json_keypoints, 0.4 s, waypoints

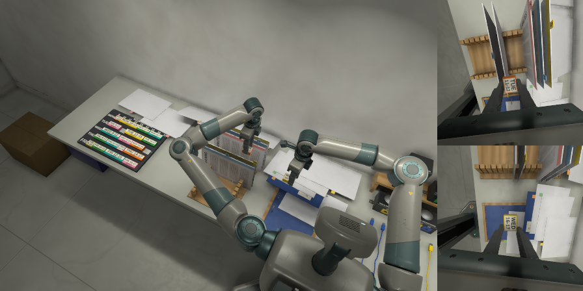R 436 196 285, 0 0 -100, 99 -14 0, 37. L 494 446 284, -1 -1 -100, 100 0 -1, 35. Base. Camera -357 149 1387, 56 30 -77, 49 -87 2
{"right": {"points": [436.6, 195.6, 404.8, 408.0, 199.6, 285.0, 464.1, 191.8, 284.7]}, "left": {"points": [495.1, 447.1, 404.2, 521.6, 446.4, 283.9, 466.7, 446.3, 284.4]}, "base": [0.0, 0.0, 0.000]}

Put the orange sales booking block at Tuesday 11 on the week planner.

{"right": {"points": [436.8, 195.5, 404.9, 413.0, 198.9, 285.1, 459.6, 192.4, 284.8]}, "left": {"points": [497.2, 452.0, 404.0, 506.8, 451.9, 284.0, 486.4, 451.9, 284.1]}, "base": [0.1, 0.2, 0.000]}
